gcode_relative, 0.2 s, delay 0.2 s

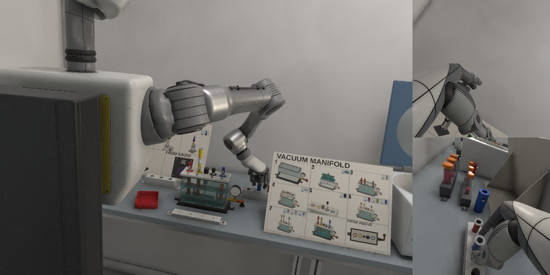R 661 -484 871, 25 -13 -96, -47 -88 0, 18, tips 15 27 134, 16 75 136, 7 46 80, -11 43 71. L 599 100 1222, 54 -83 -16, -81 -45 -38, 104, tips 9 10 133, 25 -112 135, 7 -113 135, -11 -113 131. Base. Camera -620 -364 1416, 96 10 -27, 12 -99 7

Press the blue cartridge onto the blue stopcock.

T1 G91 G1 X0.0 Y0.0 Z0.0 A0.0 B0.0 C0.0 S9.8
T1 M100 (thumb) -0.3 1.9 0.0
T1 M100 (index) 0.1 -2.7 0.1
